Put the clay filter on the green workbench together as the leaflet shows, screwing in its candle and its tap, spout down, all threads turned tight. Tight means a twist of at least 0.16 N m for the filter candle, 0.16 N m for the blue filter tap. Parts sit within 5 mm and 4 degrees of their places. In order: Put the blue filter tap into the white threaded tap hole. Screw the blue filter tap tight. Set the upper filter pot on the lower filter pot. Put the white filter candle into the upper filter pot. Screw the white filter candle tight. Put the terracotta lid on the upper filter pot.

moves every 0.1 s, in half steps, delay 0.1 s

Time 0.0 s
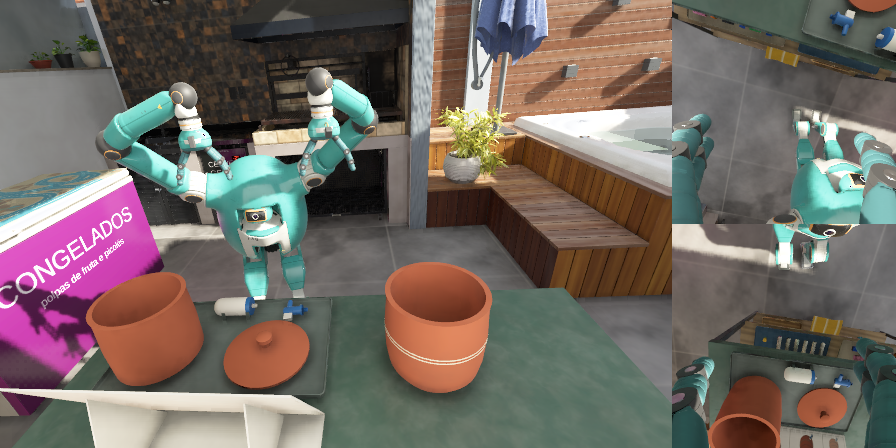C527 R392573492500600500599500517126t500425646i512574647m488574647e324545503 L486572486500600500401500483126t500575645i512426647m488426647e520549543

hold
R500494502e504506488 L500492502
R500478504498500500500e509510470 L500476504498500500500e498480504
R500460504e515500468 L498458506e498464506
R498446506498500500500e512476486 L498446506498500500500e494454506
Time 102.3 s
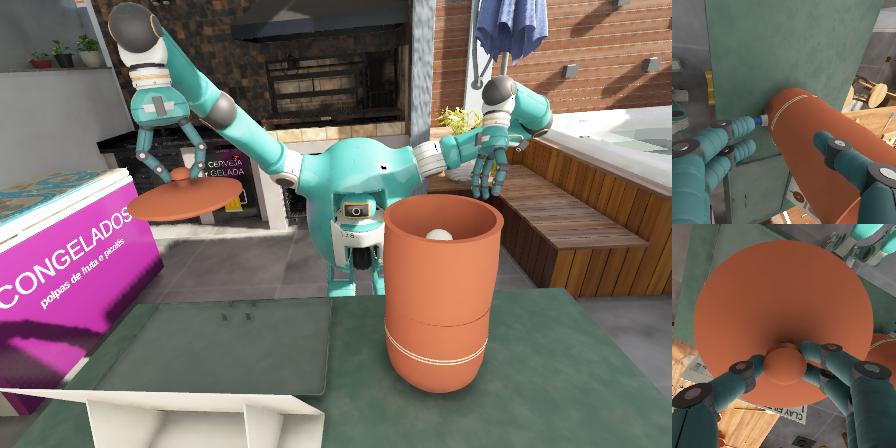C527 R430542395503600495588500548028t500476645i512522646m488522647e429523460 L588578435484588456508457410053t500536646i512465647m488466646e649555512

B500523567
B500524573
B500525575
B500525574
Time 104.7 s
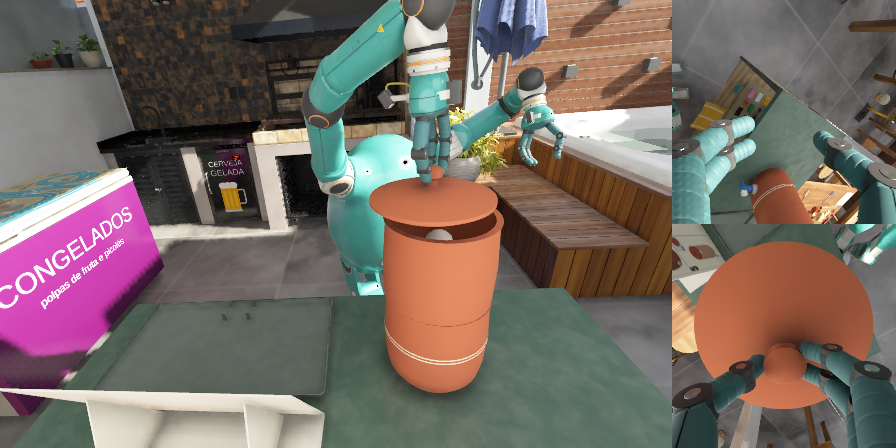C527 R538546382506600497553500585028t500476645i512522646m488522647e490522434 L646578489508588454552457426053t500536646i512465647m488466646e661555584

R528524522e488496506
R516520512e490498504
R506514506e492500502
R502508502
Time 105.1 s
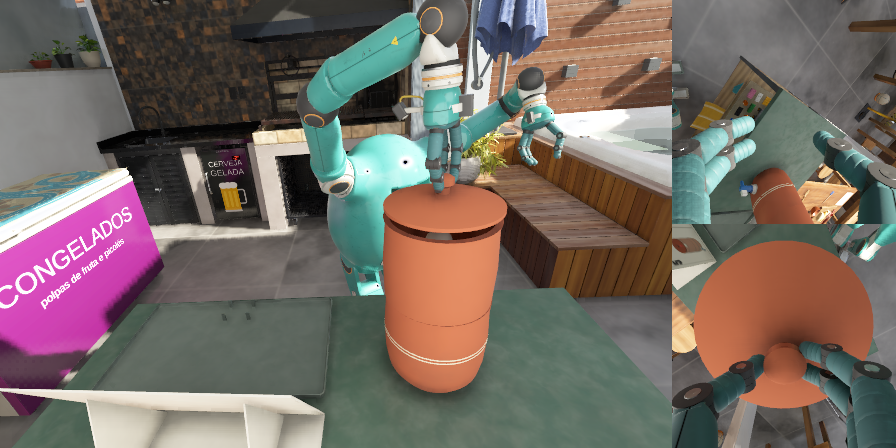C527 R542552386506600497553500585028t500476645i512522646m488522647e487521434 L646578489508588454552457426053t500536646i512465647m488466646e661555584

R500500500
hold
hold
Rt500525490m500479492
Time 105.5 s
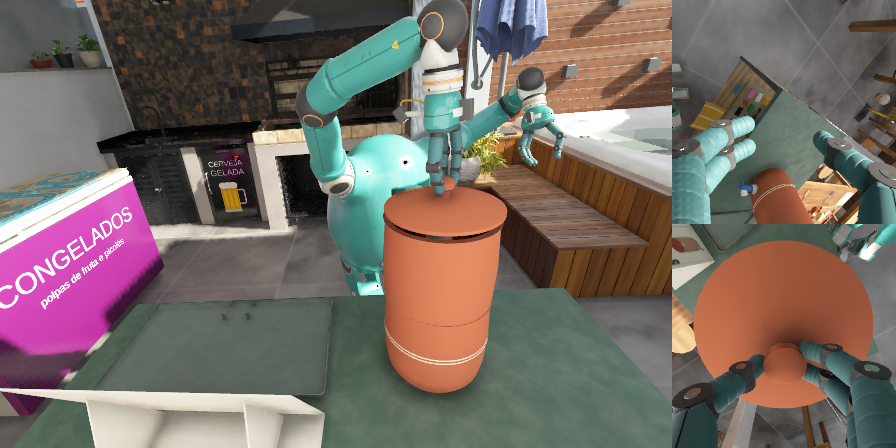C527 R542552385506600497553499585028t500476645i512522646m488522647e487521434 L646578489508588454552457426053t500536646i512465647m488466646e661555584

hold
hold
R498496500
hold
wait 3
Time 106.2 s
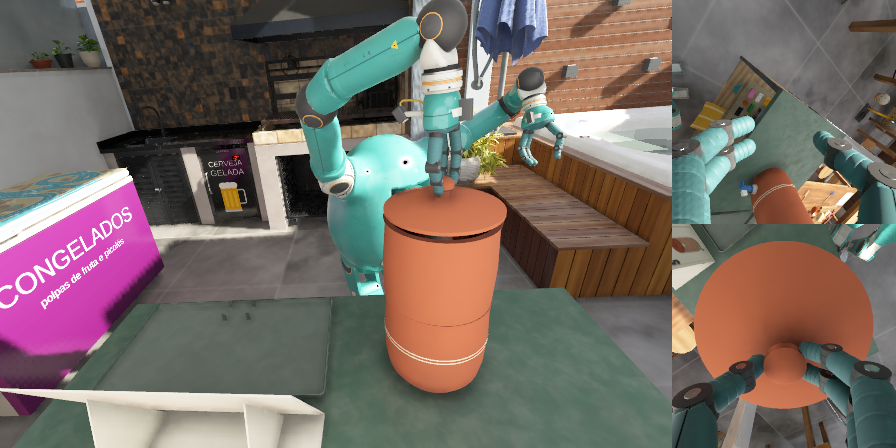C527 R542552385506600497553499585028t500476645i512522646m488522647e487522434 L646578489508588454552457426053t500536646i512465647m488466646e661555584

R500500504
R500504504
R500506502
R500506502
R500508502
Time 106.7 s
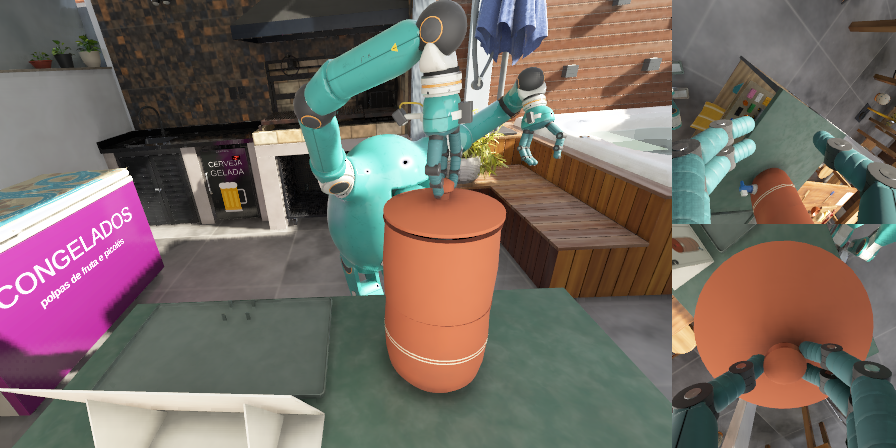C527 R542554386506600497553499585028t500476645i512522646m488522647e486522434 L646578489508588454552457426053t500536646i512465647m488466646e661555584

R500506500
R500504500
R500502502502500500500
R500502502
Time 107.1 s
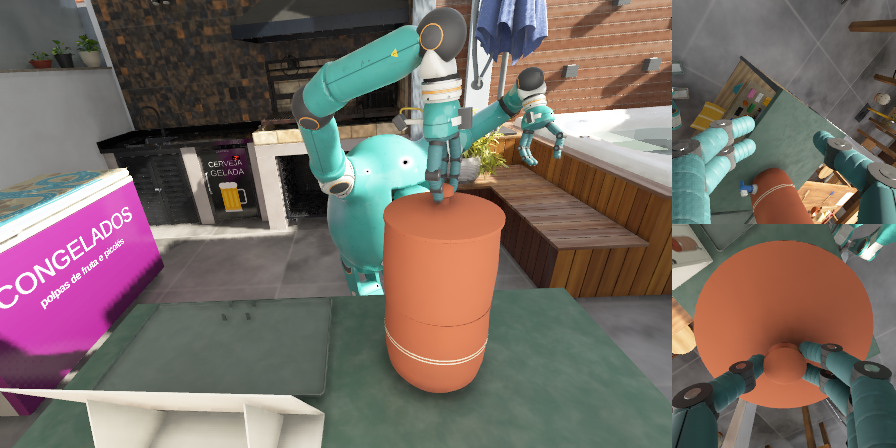C527 R542555386506600497553499585028t500476645i512522646m488522647e485522434 L646578489508588454552457426053t500536646i512465647m488466646e661555584

R500504500
R500496500
hold
hold
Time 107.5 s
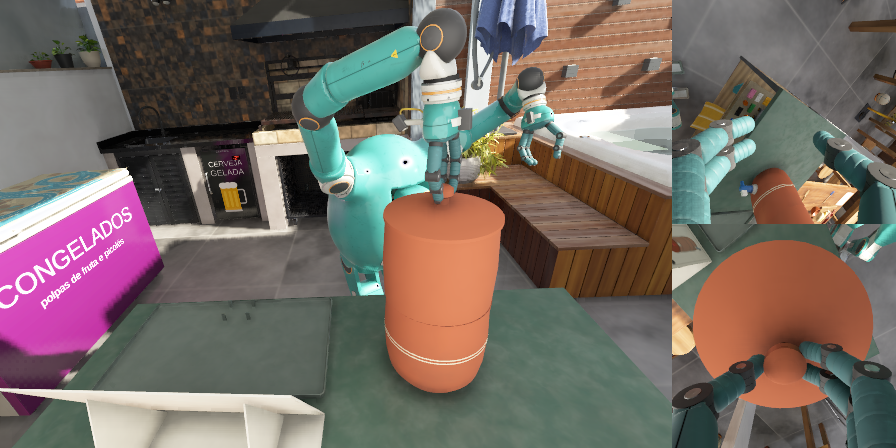C527 R542555386506600498553499585028t500476645i512522646m488522647e486523433 L646578489508588454552457426053t500536646i512465647m488466646e661555584

hold
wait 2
R500502502t500516494i500487496m500486495
R500504502t500504499i500497499m500497499
Rt500499500i500501500m500501500
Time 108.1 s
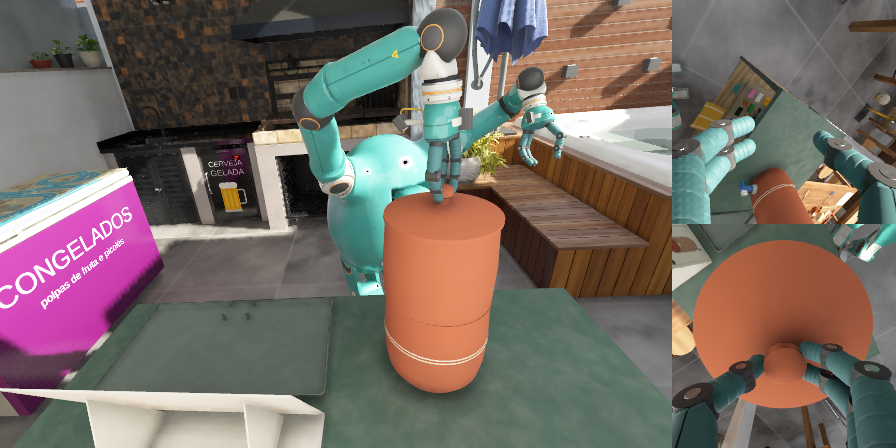C527 R542556386506600497553499585029t500476645i512522646m488522647e485522433 L646578489508588454552457426053t500536646i512465647m488466646e661555584

R500502500t500498500i500503500m500503500
R500496500t500497500i500504500m500504500
R500486500t500495500i500506500m500506500
R498470504t500490500i500510500m500510500
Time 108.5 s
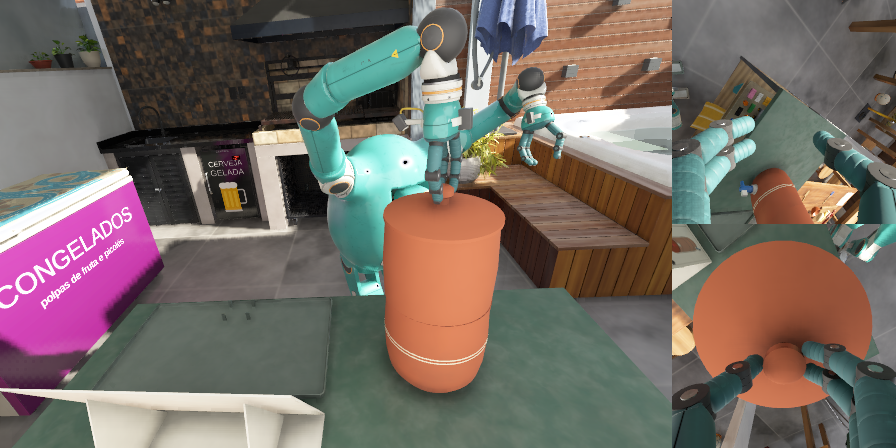C527 R542554386506600498553499585037t500472646i512526647m488526647e486522433 L646578489508588454552457426053t500536646i512465647m488466646e661555584

R494460512498502500500t500493500
R482462528498508500500
R471470551498514502500t500498500i500504500m500503500
R455482575496520502500t500490500i500510500m500510500
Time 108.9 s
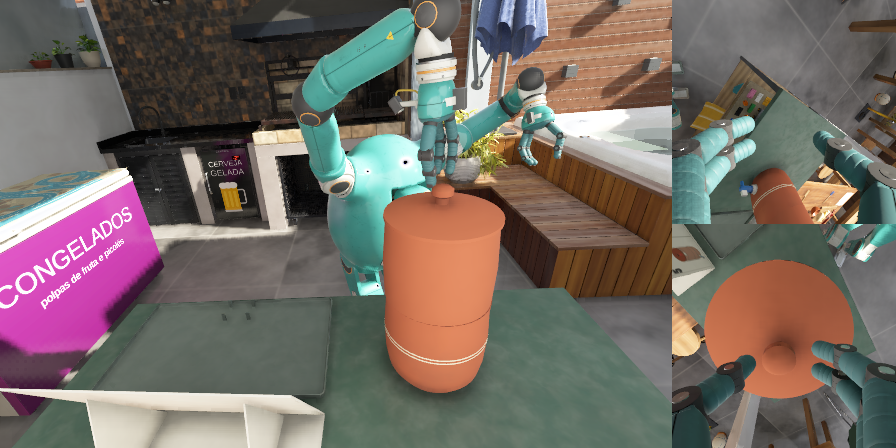C527 R538547392505600496557500582052t500465646i512534647m488534647e482520437 L646578489508588454552457426053t500536646i512465647m488466646e661555584

R444494593494524500500t500489500i500511500m500512500e398502526
R440504601494528500500e396526512
R440510603494528500500t500495500i500505500e408540504
R442522599494528500500e420546499
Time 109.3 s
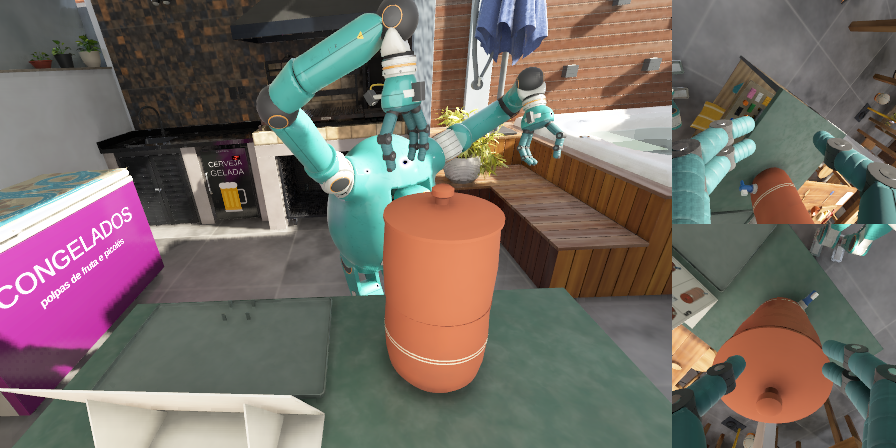C527 R526547413504599489572505569073t500454646i512544647m488545647e460524440 L646578489508588454552457426053t500536646i512465647m488466646e661555584

R444532595496526500500e430548499
R446540591496524500500e440546501
R451544581498522500500e454544499
R463536563498516500500e466534501
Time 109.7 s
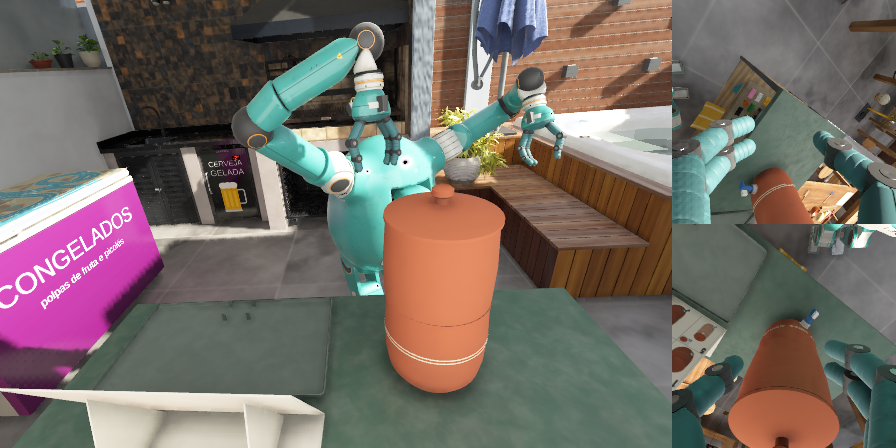C527 R514555432502599483584507554075t500453646i512545647m488546647e447534441 L646578489508588454552457426053t500536646i512465647m488466646e661555584

R477526540500510502500
R488514520502506502500
hold
hold
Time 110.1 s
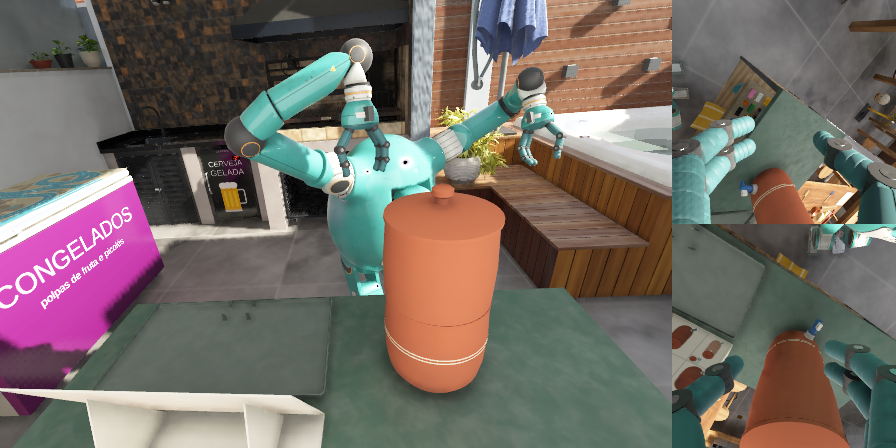C527 R510559437501598482586508550075t500453646i512545647m488546647e444536441 L646578489508588454552457426053t500536646i512465647m488466646e661555584

hold
R500500500500500500500
hold
hold
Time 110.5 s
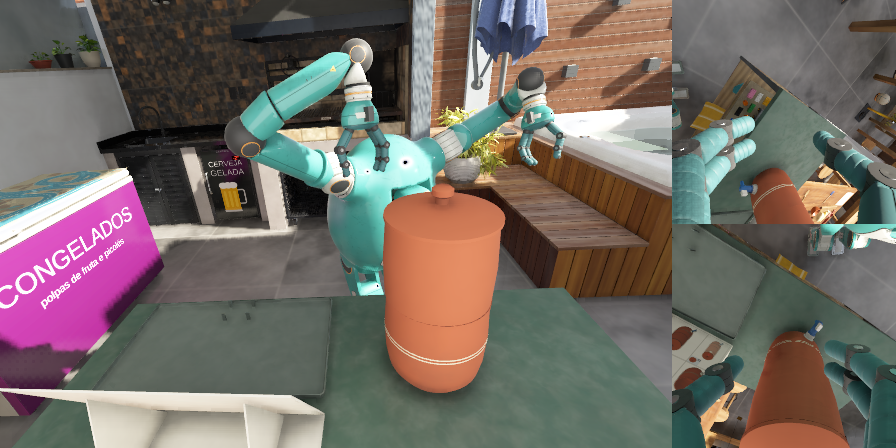C527 R510559437501598483586508550075t500453646i512545647m488546647e444536441 L646578489508588454552457426053t500536646i512465647m488466646e661555584

hold
hold
hold
hold
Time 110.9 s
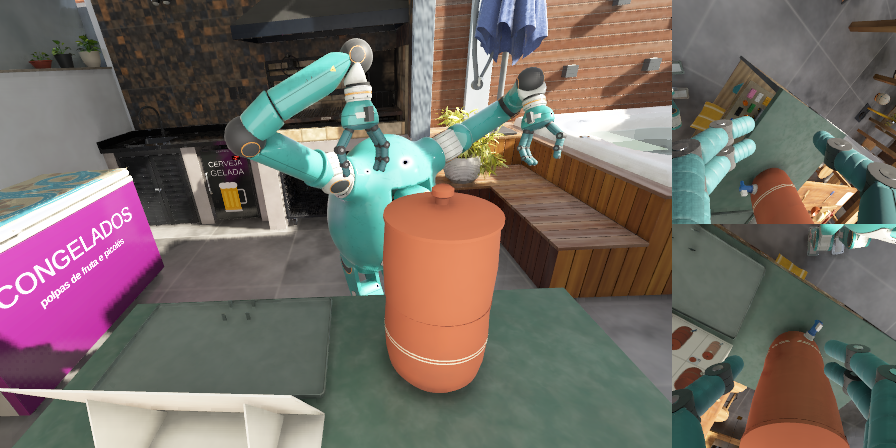C527 R510559437501598483586508550075t500453646i512545647m488546647e444536441 L646578489508588454552457426053t500536646i512465647m488466646e661555584

hold
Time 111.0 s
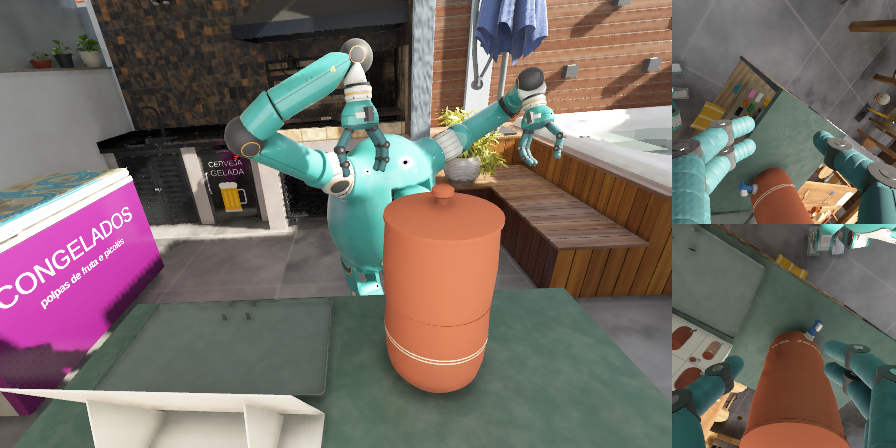C527 R510559437501598483586508550075t500453646i512545647m488546647e444536441 L646578489508588454552457426053t500536646i512465647m488466646e661555584

hold
hold
hold
hold
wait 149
done
